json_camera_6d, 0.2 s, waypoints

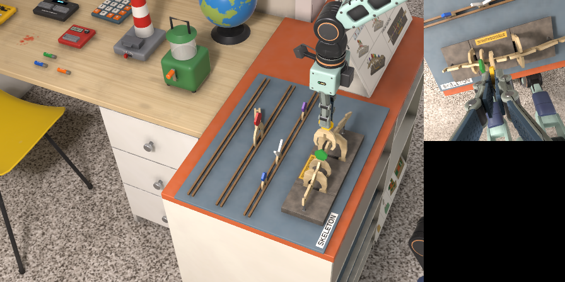R 275 -54 1455, 9 68 72, 47 -67 57, 5. Base. Camera 1277, -9 -68 -73
{"arm": {"position": [0.275, -0.054, 1.455], "rotation": [-0.878, -0.289, 0.381, 0.470, -0.670, 0.574], "gripper": 0.005}, "base": [0.000, 0.000, 0.000]}

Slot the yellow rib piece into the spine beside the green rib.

{"arm": {"position": [0.275, -0.051, 1.458], "rotation": [-0.878, -0.290, 0.381, 0.470, -0.671, 0.573], "gripper": 0.000}, "base": [0.000, 0.000, 0.000]}
